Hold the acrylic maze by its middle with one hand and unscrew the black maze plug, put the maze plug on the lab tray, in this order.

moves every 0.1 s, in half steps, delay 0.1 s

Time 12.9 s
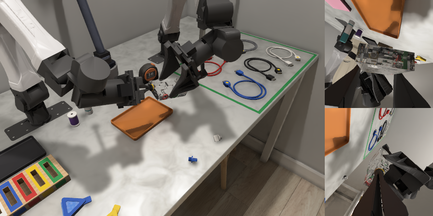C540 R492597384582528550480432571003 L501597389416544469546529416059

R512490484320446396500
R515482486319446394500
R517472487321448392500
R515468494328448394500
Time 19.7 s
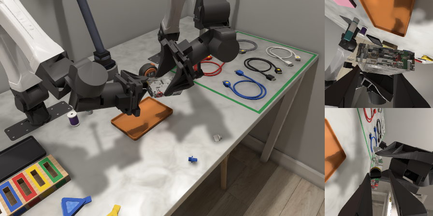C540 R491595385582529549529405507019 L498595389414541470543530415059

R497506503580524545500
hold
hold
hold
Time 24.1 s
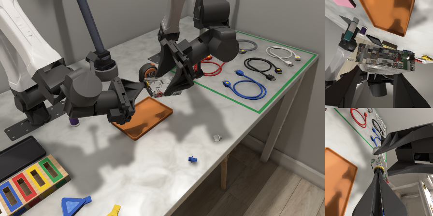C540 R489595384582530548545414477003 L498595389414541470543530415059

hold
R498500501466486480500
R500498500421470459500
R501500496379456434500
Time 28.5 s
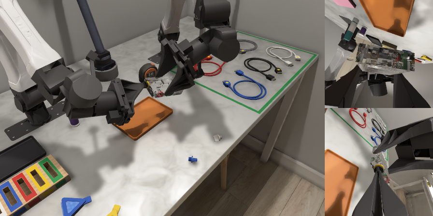C540 R488595384582531548547415475003 L499595389414541470544530415059

R503498503383454431500
R505500497350444415500
R508498492330438404500
R509496487320436398500
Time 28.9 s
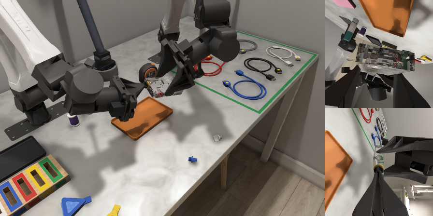C540 R489595384582531548522405523003 L499595389414542470544530415059

R507502488316434397500
R503506487314432398500
R503504487312432396500
R505500486312432396500
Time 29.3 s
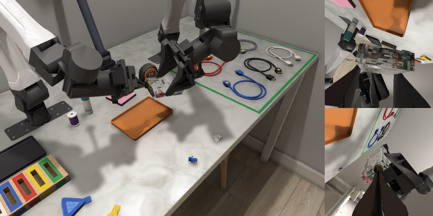C540 R489594384582531548473447580003 L499595389414541470544530415059

R509490485314434396500
R511482485315438393500
R512478489319440394500
R509474494329442398500
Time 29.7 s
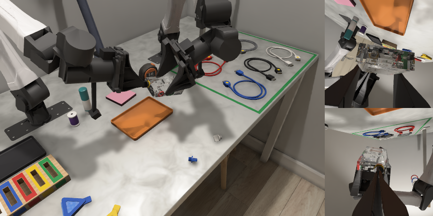C540 R488593384582530549444527578003 L499595389413540470543530415059

R505482497353452412500
R502488501382462430524
R502490501416474448500
R502490501443484465500
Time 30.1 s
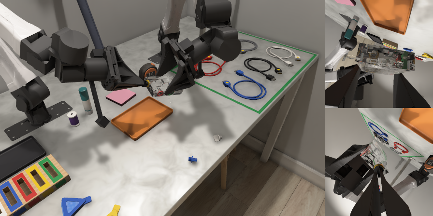C540 R488593384582530548449577538027 L499595389414540470543529415059

hold
R502492499485496489509
R499498502527508516500
R492504508573522543500
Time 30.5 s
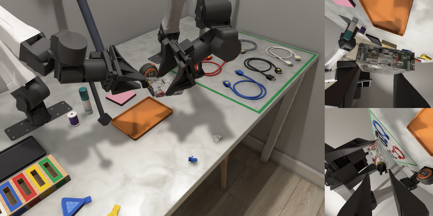C540 R488592384583530548454584528036 L499595389414541470544530415059

R490504511615536569500
R491498515647546588500
R493490514667554599500
R494486516678560604500
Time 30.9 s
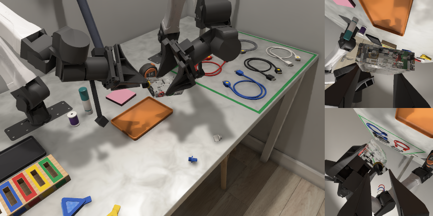C540 R488593384582530548443549566036 L499595389414541470544530415059

R494486516686560609500
R497484513688562610500
R502478508690562609500
R507474502689564608500
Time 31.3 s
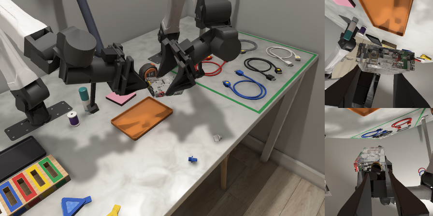C540 R488593384582530549461468586036 L499595389414541470544530415059

R507480502687564606500
R505486503685564605500
R506490498675560599500
R505498497665556593483
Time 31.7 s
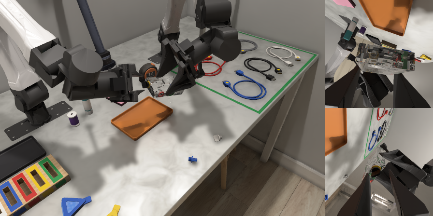C540 R489592384582530548508410542036 L499595389414541470544530415059

R498510499641548581500
R494514502615538567472
R497502503580526543500
hold
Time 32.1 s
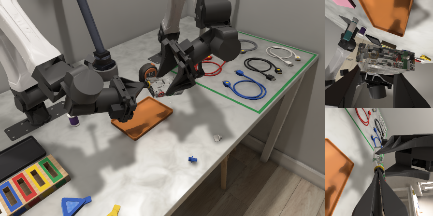C540 R489594384582531548541410486003 L499595389414541470544530415059

hold
hold
hold
R500502500466486480500
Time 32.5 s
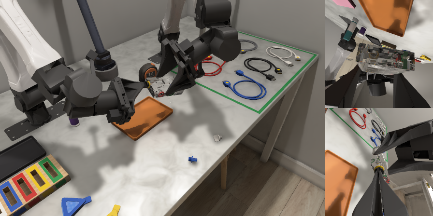C540 R489594384582531548546415475003 L499595389414541470544530415059

R502500501422472456500
R506502498381456432500
R507502494350446415500
R509500487330440404500
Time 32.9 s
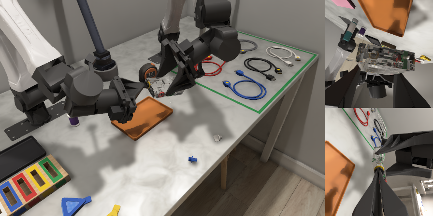C540 R488595384582530549532405506003 L499596389414542470544530415059

R512498484320436398500
R510500483315434395500
R506504484313432394500
R506500484311432394500
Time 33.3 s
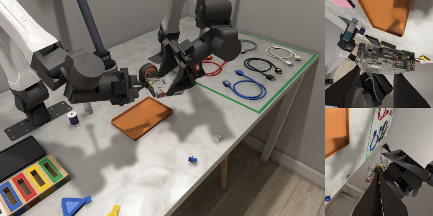C540 R489595384582531549485430570003 L499596389414542470544530415059

R506494484311434394500
R511484485313436392500
R513476486314438390500
R514470492318438390500
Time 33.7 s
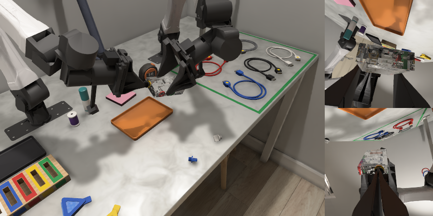C540 R488594383582531548448507585003 L499595389414540469544530415059

R512470497328440394500
R507476502353448410500
R502484506382458428524
R500486506416470448500
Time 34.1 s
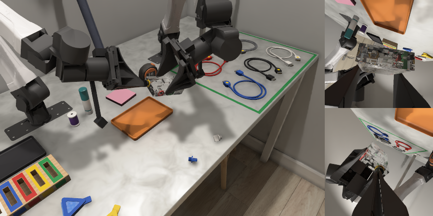C540 R488593383582531548447570547012 L499594389413539470543529415059

hold
hold
R502494501485496489509
R497500505527508516500
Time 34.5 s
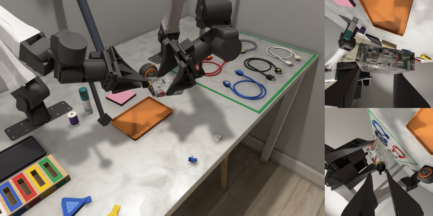C540 R488592384583530548454584527036 L499595389414541470544530415059

R492506508571522543500
R491506513615536569500
R491500515647548588500
R494490516667554599500
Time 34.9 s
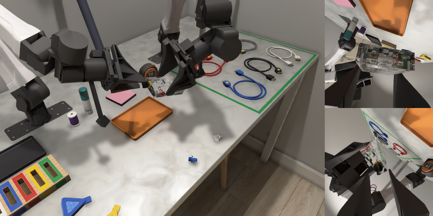C540 R488593384582530549445564553036 L499595389414541470544530415059

R496486516678558604500
R495486514684560609500
R499482511688562610500
R503478505690562609500
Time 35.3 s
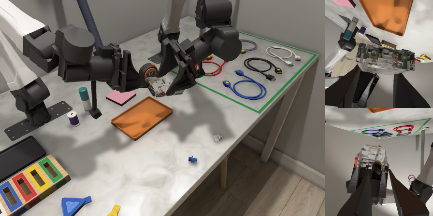C540 R488592384582529549452490587036 L499595389414541470544530415059

R506472500689562608500
R506478500687564608500
R506486498683562605500
R505490497675560601500
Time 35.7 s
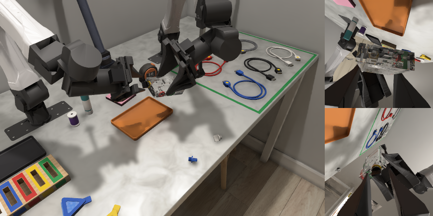C540 R488593384582530549497418557036 L499595389414541470544530415059

R505494495663556592483
R499506498639548579500
R494514502612538566464
R497506503580526545500
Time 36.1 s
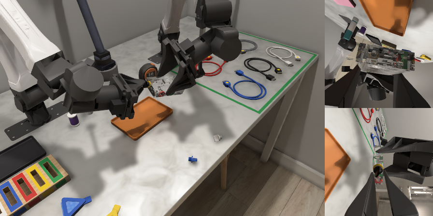C540 R489594383582531548537407496004 L499595390414541470544530415059

hold
hold
hold
hold
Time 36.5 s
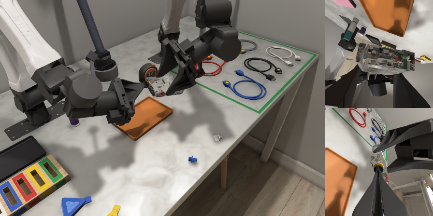C540 R489594383582531548546415476003 L499595390414541470544530415059

R500498506468484479500
R502498508425470458500
R503500503383454433500
R505500497352444415500
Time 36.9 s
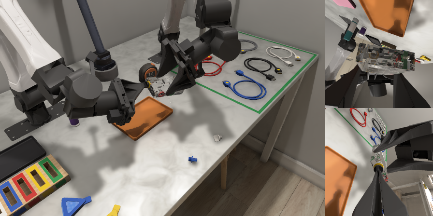C540 R489595384582531548540409491003 L499595390414542470544530416059

R507498494332438403500
R508498490322436398500
R506504490318434397500
R503508489314432398500
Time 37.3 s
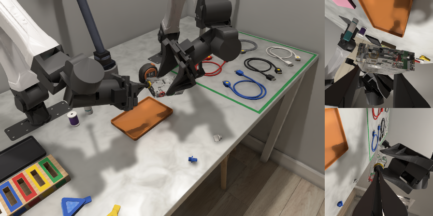C540 R489594383582530548497417556003 L499595390414542470544530416059

R503506489314432398500
R505502488314434398500
R509492487314436396500
R512484489315438393500
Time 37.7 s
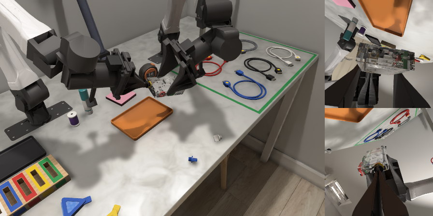C540 R489594383582530548454486587003 L499595389414541470544530415059

R510478491319440392500
R509476496328442396500
R506484498353450410500
R502490499382460430524
